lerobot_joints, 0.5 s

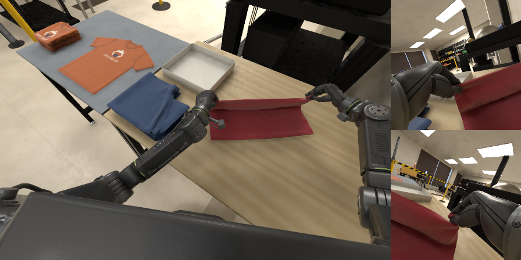R joints 29 38 -4 60 105 -50 -54, 638 -374 122, 42 53 -74, 80 17 57, 0, tips 12 36 104, 19 42 106, 3 40 106, -11 38 102, -23 40 92. L joints 17 12 -43 106 -29 -47 73, 559 -8 122, 59 -38 -71, -81 -17 -57, 0, tips 13 -35 104, 18 -43 106, 4 -40 106, -11 -38 103, -23 -40 92. Torso joints 745. Base. Head 8 58. Camera 122 8 601, 52 8 -85, 14 -99 0
{"right_j1.pos": 29.1, "right_j2.pos": 38.2, "right_j3.pos": -4.1, "right_j4.pos": 59.5, "right_j5.pos": 104.8, "right_j6.pos": -50.3, "right_j7.pos": -53.7, "right_grip.pos": 0, "right_thumb_x.pos": 12.1, "right_thumb_y.pos": 36.3, "right_thumb_z.pos": 104.2, "right_index_x.pos": 18.7, "right_index_y.pos": 42.2, "right_index_z.pos": 105.6, "right_middle_x.pos": 2.6, "right_middle_y.pos": 39.9, "right_middle_z.pos": 106.2, "right_ring_x.pos": -10.8, "right_ring_y.pos": 38.3, "right_ring_z.pos": 101.7, "right_little_x.pos": -23.4, "right_little_y.pos": 40.2, "right_little_z.pos": 92.0, "left_j1.pos": 16.6, "left_j2.pos": 12.5, "left_j3.pos": -42.8, "left_j4.pos": 106.0, "left_j5.pos": -28.8, "left_j6.pos": -47.4, "left_j7.pos": 73.3, "left_grip.pos": 0, "left_thumb_x.pos": 13.0, "left_thumb_y.pos": -35.1, "left_thumb_z.pos": 104.3, "left_index_x.pos": 18.3, "left_index_y.pos": -42.7, "left_index_z.pos": 105.7, "left_middle_x.pos": 3.5, "left_middle_y.pos": -39.8, "left_middle_z.pos": 106.0, "left_ring_x.pos": -10.6, "left_ring_y.pos": -38.1, "left_ring_z.pos": 102.6, "left_little_x.pos": -23.2, "left_little_y.pos": -39.9, "left_little_z.pos": 91.5, "t1.pos": 745.3, "forward.pos": 0.0, "left.pos": 0.0, "turn_left.pos": 0.0, "pan.pos": 8.1, "tilt.pos": 58.0}

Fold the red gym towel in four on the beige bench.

{"right_j1.pos": 25.7, "right_j2.pos": 39.0, "right_j3.pos": -1.2, "right_j4.pos": 53.6, "right_j5.pos": 110.6, "right_j6.pos": -60.5, "right_j7.pos": -57.1, "right_grip.pos": 0, "right_thumb_x.pos": 17.9, "right_thumb_y.pos": 70.4, "right_thumb_z.pos": 82.4, "right_index_x.pos": 14.9, "right_index_y.pos": 21.1, "right_index_z.pos": 94.3, "right_middle_x.pos": 5.2, "right_middle_y.pos": 27.8, "right_middle_z.pos": 98.3, "right_ring_x.pos": -10.8, "right_ring_y.pos": 38.1, "right_ring_z.pos": 101.7, "right_little_x.pos": -23.3, "right_little_y.pos": 40.2, "right_little_z.pos": 92.0, "left_j1.pos": 9.1, "left_j2.pos": 11.8, "left_j3.pos": -44.1, "left_j4.pos": 108.6, "left_j5.pos": -33.0, "left_j6.pos": -48.0, "left_j7.pos": 75.2, "left_grip.pos": 1, "left_thumb_x.pos": 18.3, "left_thumb_y.pos": -69.0, "left_thumb_z.pos": 82.5, "left_index_x.pos": 15.0, "left_index_y.pos": -21.7, "left_index_z.pos": 94.6, "left_middle_x.pos": 4.6, "left_middle_y.pos": -28.5, "left_middle_z.pos": 99.1, "left_ring_x.pos": -10.6, "left_ring_y.pos": -38.0, "left_ring_z.pos": 102.6, "left_little_x.pos": -23.1, "left_little_y.pos": -40.3, "left_little_z.pos": 91.5, "t1.pos": 745.6, "forward.pos": -0.1, "left.pos": 0.1, "turn_left.pos": 0.0, "pan.pos": 8.2, "tilt.pos": 58.0}
